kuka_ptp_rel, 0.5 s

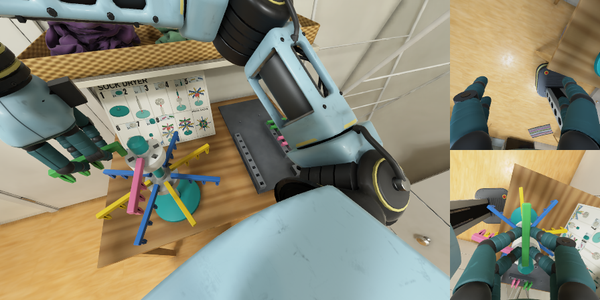R joints 119 8 -84 88 -62 100 -95, 366 49 354, 2 -1 -100, 100 -2 2, 6, tips 18 -10 130, 19 12 130, -19 11 130, -19 -11 130. L joints 23 101 -11 123 -74 95 -60, 354 379 236, 0 0 -100, 0 -100 0, 112, tips 19 66 131, 19 -66 131, -19 -66 131, -19 66 131. Torso joints 632. Base. Head -38 54. Camera 111 -43 572, 46 -36 -81, -62 -79 0

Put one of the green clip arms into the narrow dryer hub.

R: PTP_REL {A1 -0.75, A2 0.02, A3 -0.42, A4 0.78, A5 -0.73, A6 -0.45, A7 -0.50}
R: GRIP(0.0)
L: PTP_REL {A1 -0.10, A2 -0.07, A3 0.12, A4 -0.02, A5 -0.04, A6 0.06, A7 0.03}
